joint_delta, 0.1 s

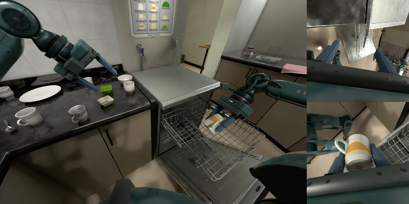R joints 50 93 -52 110 -49 82 117, 330 -334 898, -9 64 -77, 96 -15 -23, 57. L joints 84 32 -48 95 94 -93 66, 493 70 1065, 20 -56 -80, 0 -82 58, 87. Torso joints 283. Base. Head -14 37. Camera 114 -21 1225, 78 -19 -60, -24 -97 0

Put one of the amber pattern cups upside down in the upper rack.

R477513489528405482514495 L506518494474505457377500 B500500500 E501500
